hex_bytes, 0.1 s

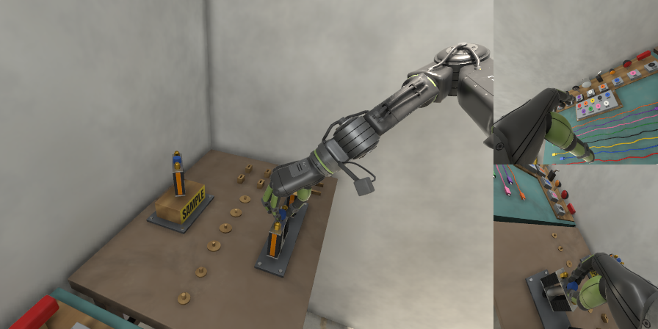R 91 414 480, -9 98 17, -99 -7 -15, 11, tips 15 32 124, 23 56 125, 7 60 124, -10 43 56, -22 42 51. L -136 165 -165, 0 100 0, 99 0 -14, 96, tips 15 12 123, 21 -106 124, 4 -106 125, -13 -107 122, -28 -104 102. Base. Camera 547, 2 52 85, 100 -3 0

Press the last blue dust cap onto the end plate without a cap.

8107FE81E800800800FFF800800800800800800800800800800800800800800800800800800800800800000800800800800800800800800800800800800800800800800800800
